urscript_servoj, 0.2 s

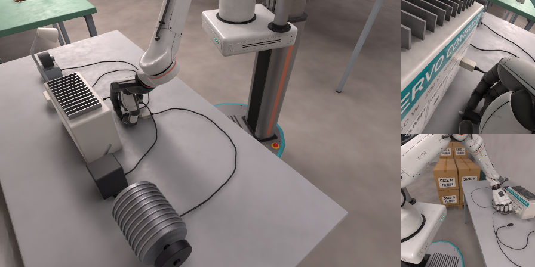R joints -48 51 86 -67 71 133, 602 360 858, 25 8 -96, 37 -93 2, 9, tips 23 45 154, 25 89 157, 9 61 100, -14 59 90, -31 56 82. Torso joints 591. Base. Camera 542 1060 1457, -20 -67 -71, -96 29 0
servoj([-0.8384, 0.8875, 1.4941, -1.1769, 1.2405, 2.3133])
rq_move(239)
set_thumb([0.023, 0.045, 0.154])
set_index([0.025, 0.089, 0.157])
set_middle([0.009, 0.061, 0.100])
set_ring([-0.014, 0.059, 0.090])
set_little([-0.031, 0.056, 0.082])
set_torso([0.591])
set_base([0.000, 0.000, 0.0000])

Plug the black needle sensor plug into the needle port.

servoj([-0.8376, 0.8522, 1.5610, -1.1964, 1.1833, 2.3310])
rq_move(238)
set_thumb([0.024, 0.045, 0.154])
set_middle([0.009, 0.061, 0.104])
set_ring([-0.014, 0.058, 0.092])
set_little([-0.030, 0.056, 0.084])
